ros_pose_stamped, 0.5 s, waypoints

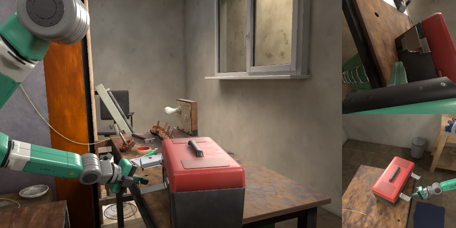R 269 -234 57, 30 -85 -43, -12 -48 87, 0. Base. Camera -638 -32 429, 94 -32 -14, -33 -94 -3
pose: {position: {x: 0.2687, y: -0.2341, z: 0.0568}, orientation: {x: 0.845, y: 0.026, z: 0.163, w: 0.508}}
gripper: {position: 0.0000}
base: {forward: 0.0000, left: 0.0000, turn_left: 0.000}

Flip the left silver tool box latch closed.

pose: {position: {x: 0.3112, y: -0.2411, z: 0.0642}, orientation: {x: 0.846, y: 0.027, z: 0.163, w: 0.507}}
gripper: {position: 0.0005}
base: {forward: 0.0000, left: -0.0001, turn_left: 0.000}
